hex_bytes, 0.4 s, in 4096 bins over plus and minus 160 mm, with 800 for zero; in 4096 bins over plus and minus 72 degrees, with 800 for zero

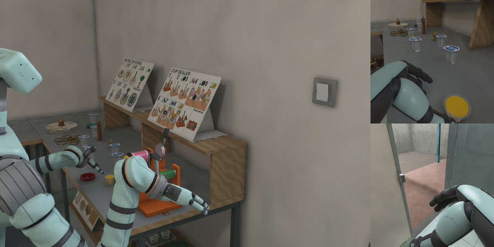R 26 479 887, 44 71 55, 79 -1 -61, 62, tips 12 2 104, 17 76 106, 3 76 106. L -393 650 1547, 63 71 32, 45 0 -89, 47, tips 13 1 105, 13 -80 106, 5 -37 63. Base. Camera 731, 0 27 96, 100 0 0

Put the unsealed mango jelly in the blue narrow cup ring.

8008008008008008003C48008008008008008008008008007F27FB8218008008006B9800800800800800800800800800800800800
